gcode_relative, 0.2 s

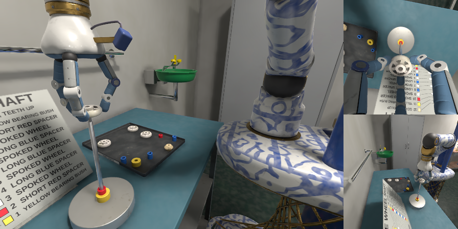R 414 416 246, -1 -1 -100, 36 93 -1, 42, tips 0 -29 146, 25 14 146, -26 15 146. Base. Camera 147 603 338, 42 -85 -34, -90 -44 1

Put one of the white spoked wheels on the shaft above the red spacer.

G91 G1 X-0.4 Y-0.2 Z-8.5 A0.0 B0.0 C0.0 S27.5
